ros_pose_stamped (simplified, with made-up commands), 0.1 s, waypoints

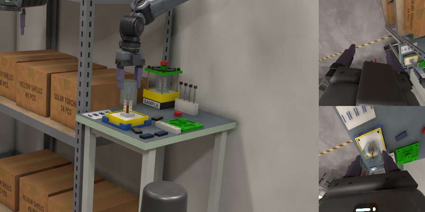R 197 -142 925, 0 -1 -100, 35 -94 1, 59. L 392 279 1072, 0 0 -100, 0 -100 0, 94. Base. Camera -1610 219 1339, 94 -25 -25, -24 -97 8
right_pose: {position: {x: 0.1969, y: -0.1421, z: 0.9248}, orientation: {x: 0.984, y: 0.176, z: -0.002, w: 0.004}}
right_gripper: {position: 0.0591}
left_pose: {position: {x: 0.3921, y: 0.2788, z: 1.0723}, orientation: {x: -1.000, y: 0.000, z: 0.000, w: 0.000}}
left_gripper: {position: 0.0940}
base: {forward: 0.0000, left: 0.0000, turn_left: 0.000}

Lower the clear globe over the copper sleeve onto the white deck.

right_pose: {position: {x: 0.1970, y: -0.1436, z: 0.8968}, orientation: {x: 0.985, y: 0.174, z: 0.000, w: 0.002}}
right_gripper: {position: 0.0542}
left_pose: {position: {x: 0.3929, y: 0.2790, z: 1.0722}, orientation: {x: -1.000, y: 0.000, z: 0.000, w: 0.000}}
base: {forward: 0.0002, left: -0.0002, turn_left: 0.000}
